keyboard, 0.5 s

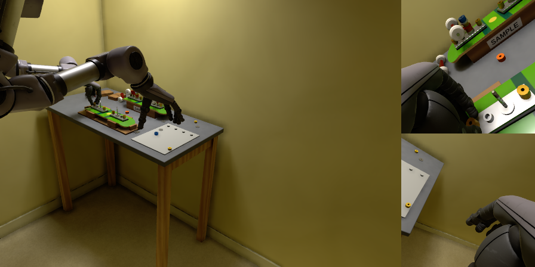R -106 343 787, 0 100 0, 77 0 64, 96, tips 15 -12 123, 26 105 124, 5 106 125, -16 106 122, -40 102 103. L -509 501 1342, 0 100 -1, -56 0 -83, 9, tips 15 -34 124, 21 -59 126, 5 -59 126, -12 -41 58, -27 -38 53. Base. Camera 1348, 4 43 90, 100 -8 0

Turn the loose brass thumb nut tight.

L> d1 r1 w1 q49 z6 thumb 0 4 0 index 0 -3 0 middle 0 -3 0 ring 0 1 4 little 0 1 3
